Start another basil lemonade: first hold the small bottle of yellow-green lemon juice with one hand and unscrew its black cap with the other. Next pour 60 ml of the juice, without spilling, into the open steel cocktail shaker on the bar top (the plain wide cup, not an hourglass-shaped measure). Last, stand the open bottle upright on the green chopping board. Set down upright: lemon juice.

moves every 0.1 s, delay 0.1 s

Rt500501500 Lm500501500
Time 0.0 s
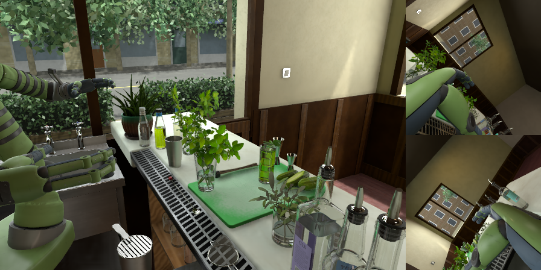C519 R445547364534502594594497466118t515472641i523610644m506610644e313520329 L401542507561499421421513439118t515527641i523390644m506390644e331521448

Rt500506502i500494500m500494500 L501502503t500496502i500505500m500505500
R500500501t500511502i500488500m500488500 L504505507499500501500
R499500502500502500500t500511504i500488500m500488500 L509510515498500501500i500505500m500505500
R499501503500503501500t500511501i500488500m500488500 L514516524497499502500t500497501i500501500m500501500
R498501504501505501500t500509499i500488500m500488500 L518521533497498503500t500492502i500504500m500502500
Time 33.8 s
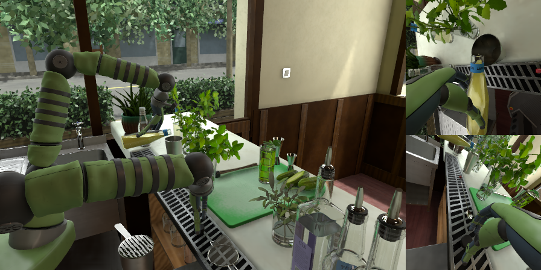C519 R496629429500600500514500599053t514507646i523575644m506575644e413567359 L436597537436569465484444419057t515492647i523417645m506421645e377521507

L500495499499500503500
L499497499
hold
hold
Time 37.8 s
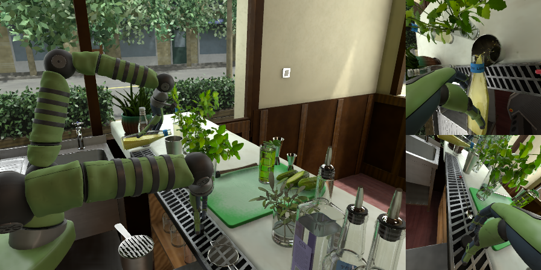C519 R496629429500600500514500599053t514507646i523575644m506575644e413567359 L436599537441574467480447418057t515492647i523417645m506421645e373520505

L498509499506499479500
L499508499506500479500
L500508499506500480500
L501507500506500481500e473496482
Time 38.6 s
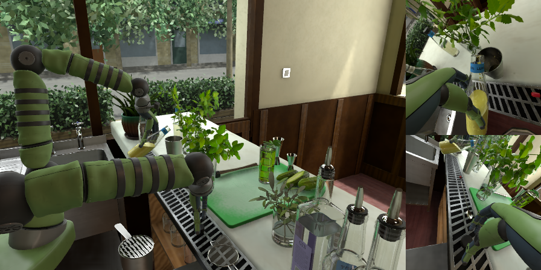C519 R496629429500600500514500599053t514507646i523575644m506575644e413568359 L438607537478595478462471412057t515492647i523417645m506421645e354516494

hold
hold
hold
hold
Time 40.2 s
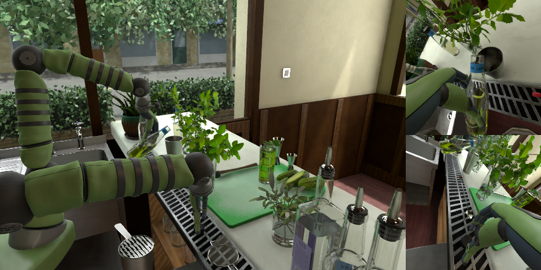C519 R496629429500600500514500599053t514507646i523575644m506575644e413568359 L437606537472593476465467412057t515492647i523417645m506421645e357517496

L497491499496500515500
L498491499496500514500
L498491499495500515500
L499490499495500514500
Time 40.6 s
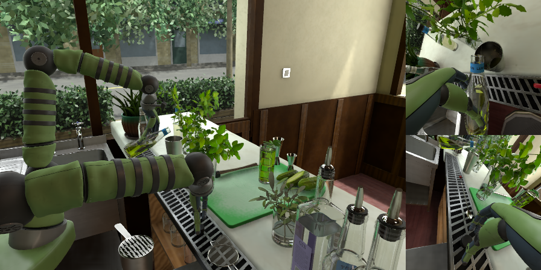C519 R496629429500600500514500599053t514507646i523575644m506575644e413568359 L436604537459587472471458414057t515492647i523417645m506421645e363517500

L499489499495500515500
L500488499496500515500
L501487500496500514500
L501487500496501513500
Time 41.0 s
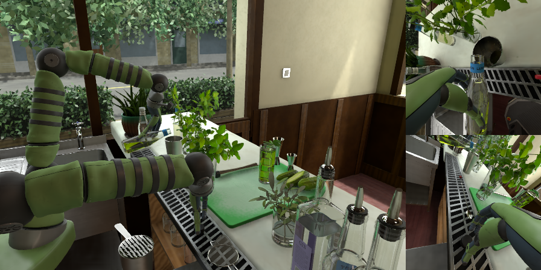C519 R496629429500600500514500599053t514507646i523575644m506575644e413568359 L435600536445577467479449417057t515492647i523417645m506421645e371519504

L501488500497500511500
L500491500498500508500
L500494500499500505500
hold
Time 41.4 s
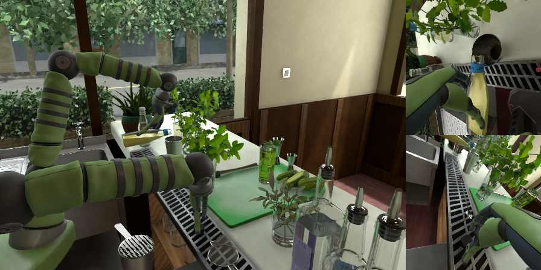C519 R496629429500600500514500599053t514507646i523575644m506575644e413567359 L436596537435568464486444419057t515492647i523417645m506421645e378521507

hold
hold
hold
hold
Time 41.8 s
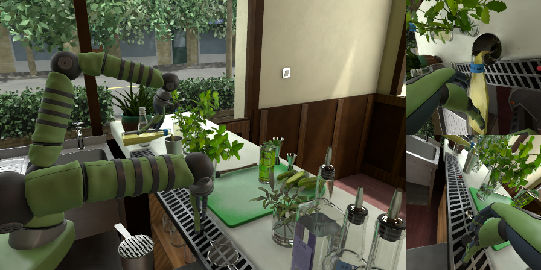C519 R496629429500600500514500599053t514507646i523575644m506575644e413567359 L436595537434566464487443419057t515492647i523417645m506421645e379522508

hold
L498498499
hold
hold
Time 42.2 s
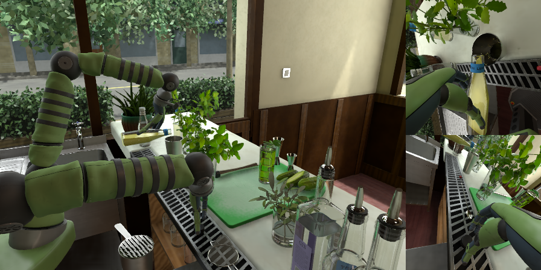C519 R496629429500600500514500599053t514507646i523575644m506575644e413567359 L436595537434566464487443419057t515492647i523417645m506421645e379522508

L498501499501500497500
L497504499502500494500
L496508499503500489500
L496512498504500485500
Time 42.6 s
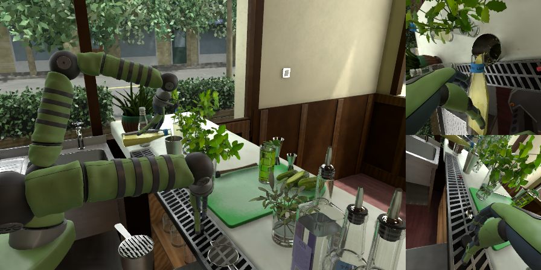C519 R497629429500600500514500599053t514507646i523575644m506575644e413568359 L436596537436568465485444418057t515492647i523417645m506421645e378521507

L496512498505500481500
L497511498506500479500
L498509499506500479500
L499509500506500479500
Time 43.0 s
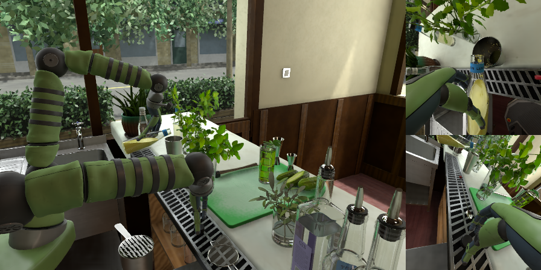C519 R496629429500600500514500599053t514507646i523575644m506575644e413568359 L436601537450581469475452416057t515492647i523417645m506421645e368518502

L500508500506500479500
L501507500506500480500
L501505500505500484500e479497485
L501504500504500488500
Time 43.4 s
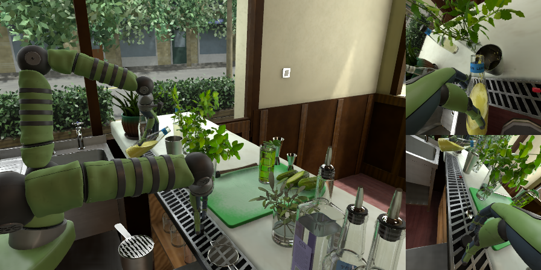C519 R496629429500600500514500599053t514507646i523575644m506575644e413568359 L438606537474593476464467412057t515492647i523417645m506421645e355516495

hold
hold
hold
hold
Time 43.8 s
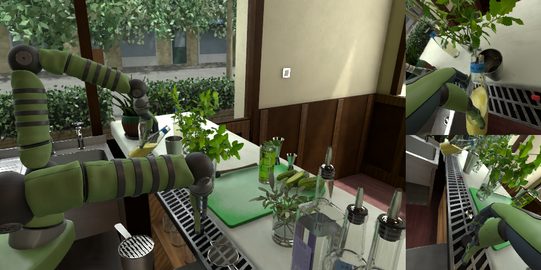C519 R496629429500600500514500599053t514507646i523575644m506575644e413568359 L439607537481596479462473412057t515492647i523418645m506421645e353516494

hold
hold
hold
hold
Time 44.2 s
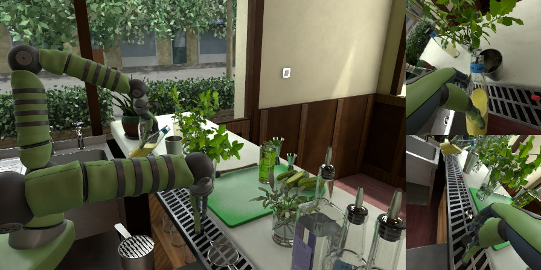C519 R496629429500600500514500599053t514507646i523575644m506575644e413568359 L438607537481596479462473412057t515492647i523418645m506421645e353516494

hold
hold
hold
hold
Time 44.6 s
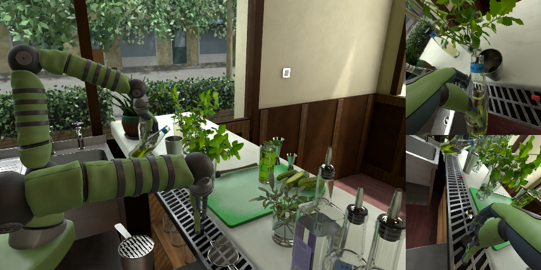C519 R496629429500600500514500599053t514507646i523575644m506575644e413568359 L438607537481596479462473412057t515492647i523418645m506421645e353516494

R497495496 L499496496500500499500
R495490493 L499495492501499498500
R493480486 L499492481502499496500
R490472480 L500490471503498494500
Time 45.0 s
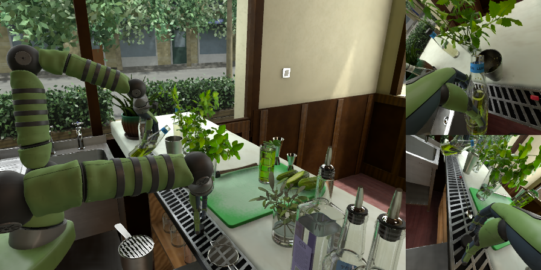C519 R496628429500600500514500599053t514507646i523575644m506575644e412567358 L439607537482596479462473412057t515492647i523417645m506421645e352516493

R486465470 L501488458505497491500
R481461462 L502489450505497489500e474501477
R478463453 L503490444506497488500e474502474
R475468447 L504491442506497488500e477502475
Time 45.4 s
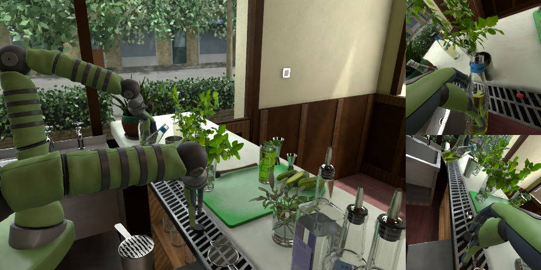C519 R492618420500600500514500599053t514507646i523575644m506575644e408559351 L440604525491598483462481409057t515492647i523418645m506421645e345516488

R474474442 L505493443505496488500e481502477
R472478439 L507494444505496488500e485501479
R471481438 L508494444505496488500e491501479
R470482437 L511494443505496488500e496500480
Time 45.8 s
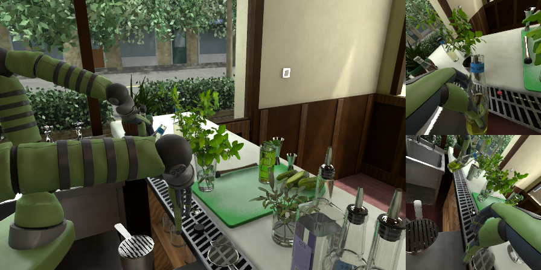C519 R484608401501600500514500599053t514507646i523575644m506575644e398550337 L443602506506599490464493407057t515492647i523418645m506421645e338517479

R471483437 L514494443504496488500e502499480
R471483438 L516495443504496489500e509498480
R471483439 L520495443504496489500
R472484440499500501500 L523495444504496489500
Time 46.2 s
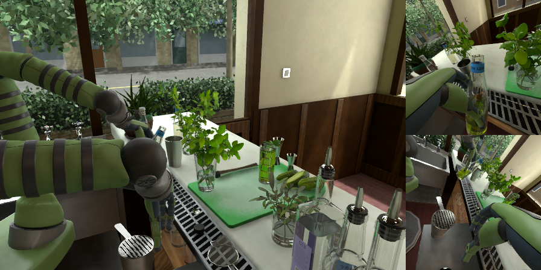C519 R475603380501600500514500599053t514507646i523575644m506575644e385544324 L449601487520598497469503405057t515492647i523418645m506421645e337517472

R475485447 L526496446503496490500e529496478
R479487456 L528497449503495491500e532497473
R484490468 L530498452503495492500e534499466
R489493478 L532499454503496492500e534502460
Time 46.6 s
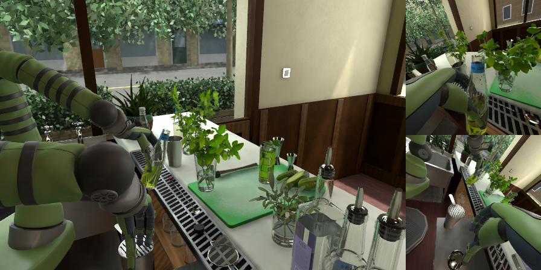C519 R467598361500600500514500599053t514507646i523575644m506575644e375540317 L458600469531595503475511404057t515492647i523418645m506421645e346515464

R494496488 L534501456502496492500e533506452
L535503458502496493500
R498499499 L537505461502496494500
L538506464503496494500
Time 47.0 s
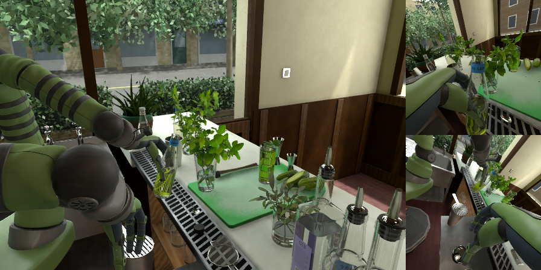C519 R464596355500600500514500599053t514507646i523575644m506575644e371539315 L471600455539592509481517403057t515492647i523418645m506421645e357517449

L539507467503495494500
L540507470503495494500
L543507474503495494500
L547506479504495494500
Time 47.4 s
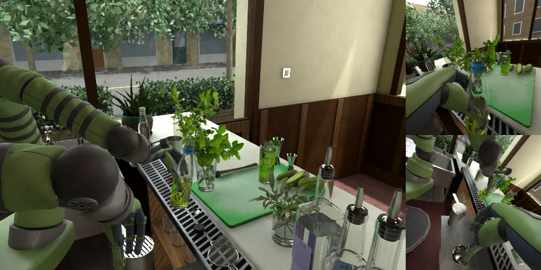C519 R464596355500600499514501599053t514507646i523575644m506575644e371539315 L485602443544589515488522403057t515492647i523418645m506421645e369523431

L550505486504495493500
L551502494505494492500e542534463
L549500504505495491500
L546499511505495491500
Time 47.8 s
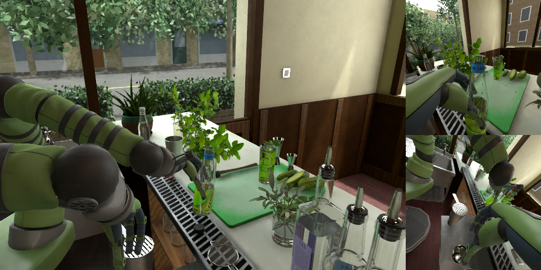C519 R464596355500600499514501599053t514507646i523575644m506575644e371539315 L502604438549584522496528404058t515492647i523418645m506421645e383533418

L538503516504496492500
L530507517504497493500
L521511515503498495500
L513513511
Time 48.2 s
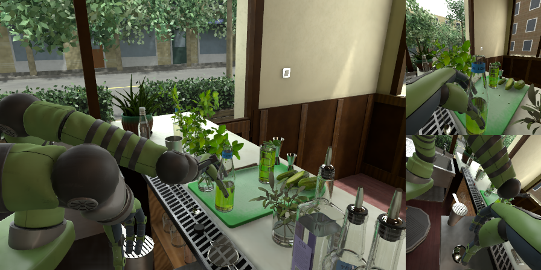C519 R464596355500600499514501599053t514507646i523575644m506575644e371538315 L517606443556577530505533406058t515492647i523418645m506421645e396544411

L506512507501499498500
L502509503
L500505502500500499500
hold
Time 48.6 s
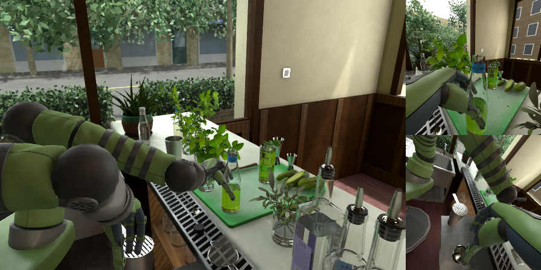C519 R464596355500600500514501599053t514507646i523575644m506575644e371538315 L520610445557576532506535406058t515492647i523418645m506421645e398546409

hold
hold
hold
hold
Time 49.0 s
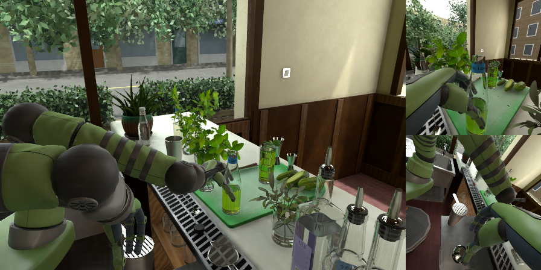C519 R464596355500600500514501599053t514507646i523575644m506575644e371538315 L520610445557576532506534406058t515492647i523418645m506421645e398547409

R499499502
R500499503 L499499502
hold
hold
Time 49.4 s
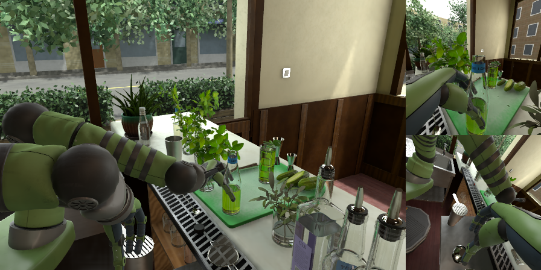C519 R464596356500600500514501599053t514507646i523575644m506575644e372539315 L520610445557576532506534406058t515492647i523418645m506421645e398547409

hold
L499498501
hold
hold
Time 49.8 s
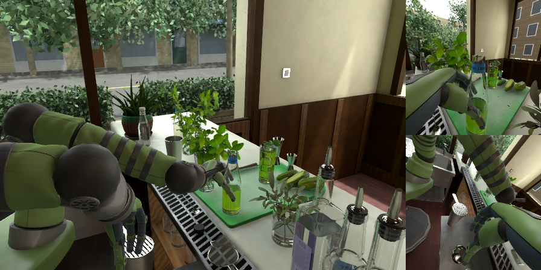C519 R465596356500600500514501599053t514507646i523575644m506575644e372539315 L520610445557576532506534406058t515492647i523418645m506421645e398547409

L499500501499499500500
L499501500498497499500
L499502500497497499500
L499503500
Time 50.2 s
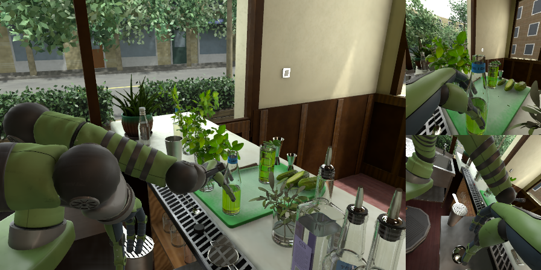C519 R465596356500600500514501599053t514507646i523575644m506575644e372539315 L520611445557576532508533406058t515492647i523418645m506421645e399547409

L499504501
L499504501
L499504501
L499503501
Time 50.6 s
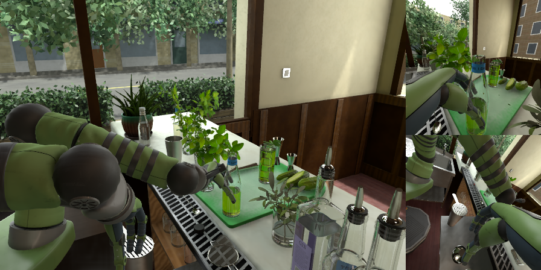C519 R465596356500600500514501599053t514507646i523575644m506575644e372539315 L520612445557576531509532406057t515492647i523418645m506421645e400547409

L499498501
hold
hold
hold
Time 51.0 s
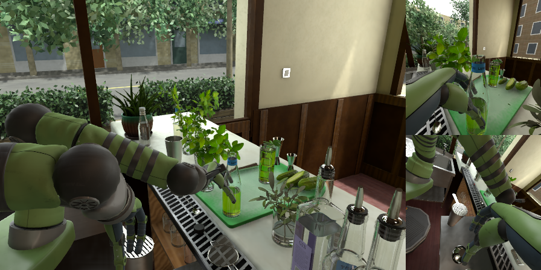C519 R465596356500600500514501599053t514507646i523575644m506575644e372539315 L520612445557576531509532406057t515492647i523418645m506421645e400547409

hold
hold
L499499501t501486501i499514498m500505499
Lt500498500i500502500m500501500
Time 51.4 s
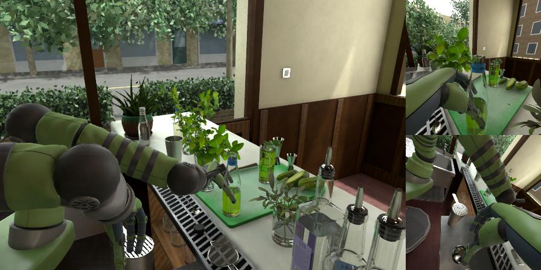C519 R465596356500600500514501599053t514507646i523575644m506575644e372539315 L520612445557576531509532406057t515492647i523418645m506421645e400547409

Lt500501500i500499500m500499500
Lt500501500i500499500m500499500
Lt500501500i500499499m500498499
Lt500501500i500498500m500498500
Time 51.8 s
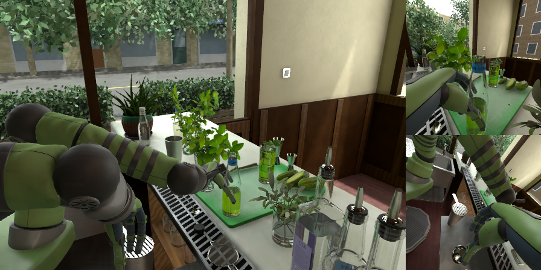C519 R465596356500600500514501599053t514507646i523575644m506575644e372539315 L520612445557576531509532406063t515495647i523415646m506419646e400547409

Lt500509498i500494499m500492499
Lt501516497i499488499m500488499
Lt500516499i499484498m500486499
Lt501510498i500492499m500491499
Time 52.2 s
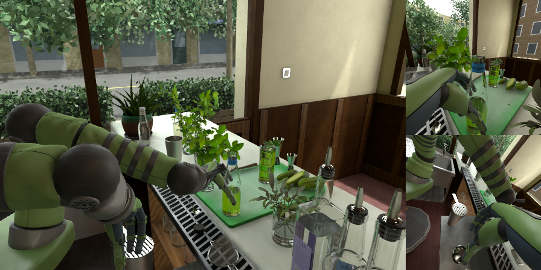C519 R465596356500600500514501599053t514507646i523575644m506575644e372539315 L520612445557576531509532406085t515507645i523405644m506408644e400547409

Lt500506499i501500500
Lt500505498
L498499500t500503499i500503500
L496498499t500503498
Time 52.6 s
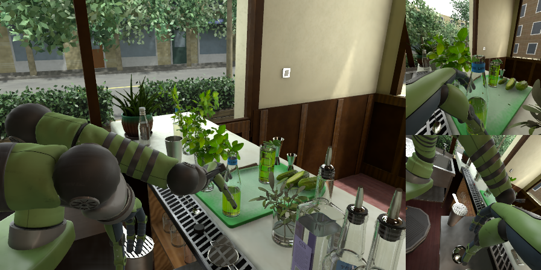C519 R465596356500600500514501599053t514507646i523575644m506575644e372539315 L520612445557576531509532406098t515514645i523401644m506402644e400547409

L492496498t500501498
L486494496
L480491493
L474489490
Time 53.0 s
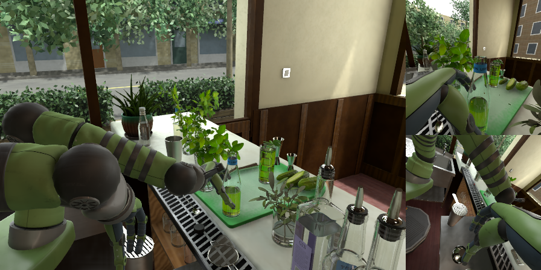C519 R465596356500600500514501599053t514507646i523575644m506575644e372539315 L518611444557576531509532406098t515516643i523403644m506402644e398546409

L470487488
L469487488
L472487488
L478490491
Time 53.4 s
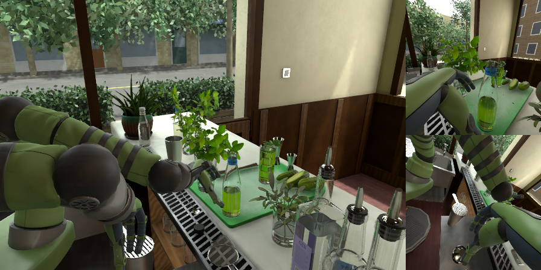C519 R464596356500600500514501599053t514507646i523575644m506575644e372539315 L509608440557576531509532406098t515516643i523403644m506402644e389542409

L484493494
hold
hold
hold
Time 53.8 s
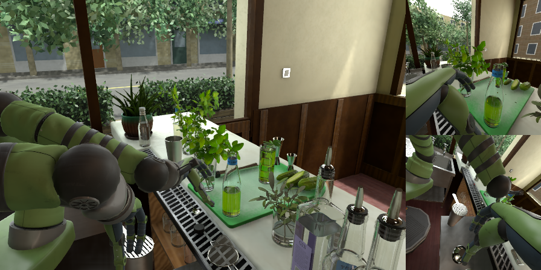C519 R464596356500600500514501599053t514507646i523575644m506575644e372539315 L503605437557576531509532406098t515516643i523403644m506402644e384540409

hold
L499499501
hold
hold
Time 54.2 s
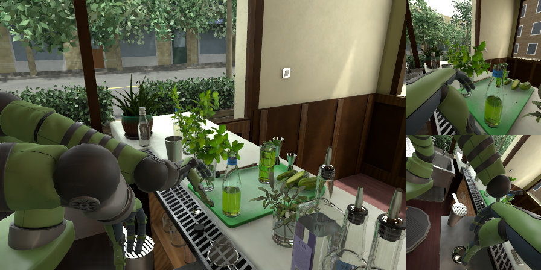C519 R465596356500600500514501599053t514507646i523575644m506575644e372539315 L503605437557576531509532406098t515516643i523403644m506402644e384540409

hold
hold
hold
hold
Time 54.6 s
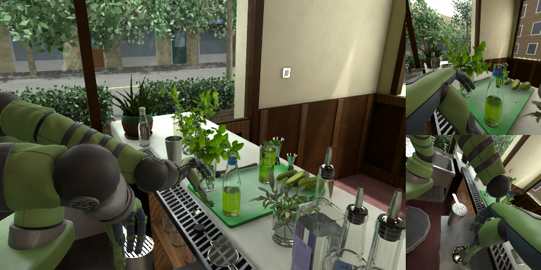C519 R465596356500600500514501599053t514507646i523575644m506575644e372539315 L503605437557576531509532406098t515516643i523403644m506402644e384540409

hold
hold
hold
hold
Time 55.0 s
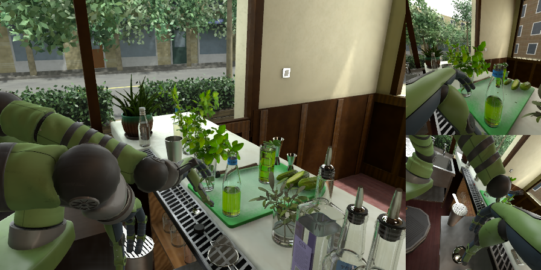C519 R465596356500600500514501599053t514507646i523575644m506575644e372539315 L503605437557576531509532406098t515516643i523403644m506402644e384540409

hold
hold
hold
hold
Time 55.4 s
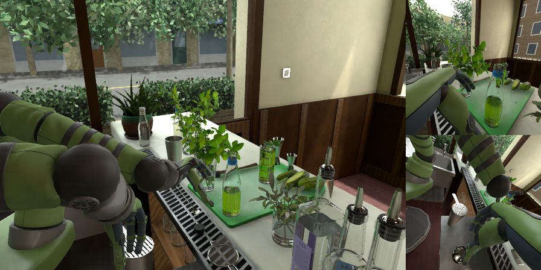C519 R465596356500600500514501599053t514507646i523575644m506575644e372539315 L503605437557576531509532406098t515516643i523403644m506402644e384540409

done
